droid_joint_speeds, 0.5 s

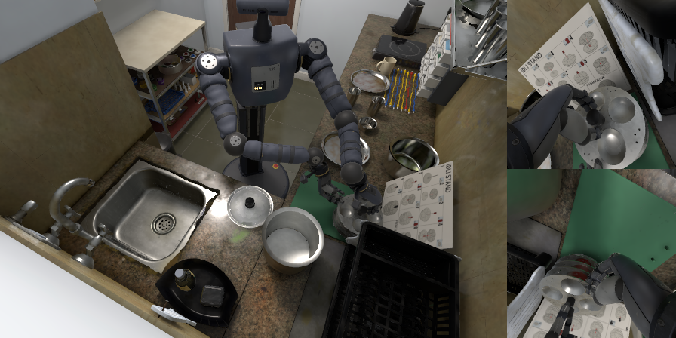R joints 65 -2 -86 69 35 -54 -132, 628 181 116, 80 56 -20, -17 -12 -98, 0, tips 15 42 123, 20 53 124, 5 53 124, -12 53 122, -28 52 109. L joints 63 13 -46 58 9 -102 85, 697 232 152, 0 0 -100, -43 -90 0, 35, tips 15 -21 124, 24 -71 126, 7 -72 125, -10 -40 66, -22 -39 59. Torso joints 770. Base. Camera 1012 -303 1028, -56 16 -81, 26 96 1

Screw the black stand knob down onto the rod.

[0.00, 0.00, 0.00, 0.00, 0.00, 0.00, 0.00, 1.00, 0.000, 0.000, 0.000, 0.000, 0.000, 0.000, 0.000, 0.000, 0.000, 0.000, 0.000, 0.000, 0.000, 0.000, 0.000, -0.01, 0.02, 0.00, 0.03, 0.01, 0.02, -0.03, 0.87, 0.002, -0.018, -0.004, -0.001, 0.016, -0.003, 0.000, 0.014, -0.003, 0.000, 0.000, 0.000, 0.000, 0.000, 0.000, 0.000, 0.000, 0.000, 0.000]
